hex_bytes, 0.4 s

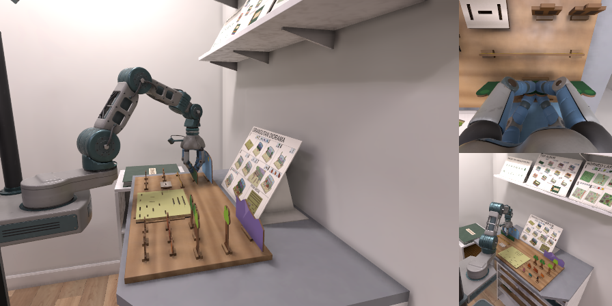R -164 342 1276, 0 100 0, 48 0 88, 5, tips 0 -12 156, 12 0 157, 0 12 157, -12 0 157. Base. Camera 410, 0 20 98, 100 -1 0

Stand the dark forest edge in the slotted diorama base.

7C07556A9800800800FFF800800800800800800800800800800800800800800800
